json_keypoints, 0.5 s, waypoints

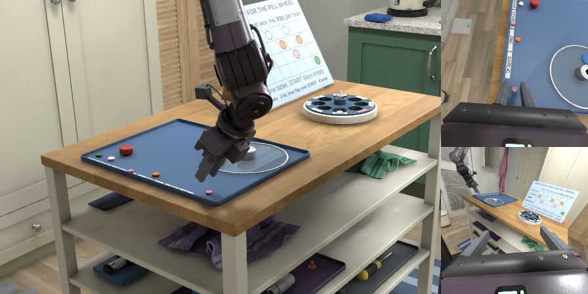R 356 -198 184, 9 97 -23, 96 -2 28, 110. L 18 514 52, 32 44 -84, 81 -59 0, 24. Base. Camera -1182 374 564, 93 9 -36, 8 -100 -4
{"right": {"points": [345.9, -314.2, 211.7, 293.8, -196.6, 165.9, 418.7, -199.2, 201.9]}, "left": {"points": [-20.8, 461.2, 152.9, 35.4, 500.8, 52.2, 0.0, 526.9, 52.3]}, "base": [0.0, 0.0, 0.000]}

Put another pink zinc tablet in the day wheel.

{"right": {"points": [345.5, -314.0, 211.9, 293.4, -196.4, 166.0, 418.3, -199.0, 202.0]}, "left": {"points": [-19.3, 459.9, 122.0, 37.0, 499.8, 21.3, 1.5, 525.8, 21.5]}, "base": [-0.3, 0.0, 0.000]}
